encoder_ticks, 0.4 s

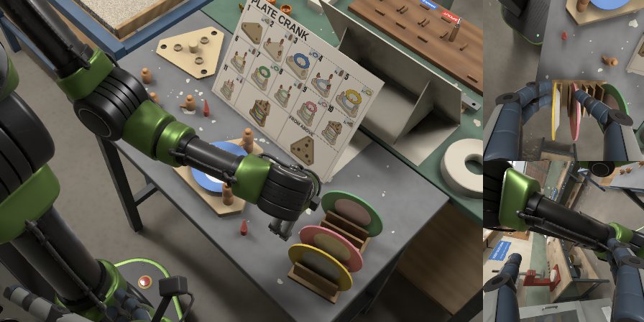R joints 57 8 128 20 115 -14, 121 -347 1420, -52 79 -32, 55 2 -83, 126, tips 0 -75 146, 12 74 147, -12 74 147. L joints -50 30 63 -40 -92 -99, 495 -165 1033, -4 5 -100, 83 55 0, 34, tips 0 26 145, 12 -25 147, -12 -25 146. Torso joints 835. Base. Camera 228 -602 2019, 19 51 -84, 94 -35 0
2698,2145,3503,2272,3353,1892,126,0,-75,146,12,74,147,-12,74,147,1477,2393,2770,1592,1007,917,34,0,26,145,12,-25,147,-12,-25,146,835,0,0,2048

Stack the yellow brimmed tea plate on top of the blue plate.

2698,2144,3505,2272,3353,1891,126,0,-75,146,12,74,147,-12,74,147,1461,2479,2649,1606,1090,1059,34,0,26,145,12,-25,147,-12,-25,146,835,0,0,2048
